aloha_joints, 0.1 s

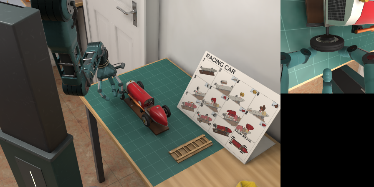R joints -18 4 92 -12 -81 163, 382 23 65, -26 -46 -85, -80 -38 46, 48, tips 0 -32 152, 28 16 153, -29 17 152. Torso joints 785. Base. Camera -577 -641 997, 69 37 -62, 47 -88 -2
[-0.319, 0.069, 1.608, -0.201, -1.406, 2.850, 0.33, 0.000, -0.032, 0.152, 0.028, 0.016, 0.153, -0.029, 0.017, 0.152, 0.785, 0.000, 0.000, 0.000]

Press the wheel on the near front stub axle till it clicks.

[-0.318, 0.069, 1.607, -0.201, -1.405, 2.849, 0.25, 0.000, -0.025, 0.150, 0.018, 0.010, 0.150, -0.018, 0.011, 0.149, 0.785, 0.000, 0.000, 0.000]
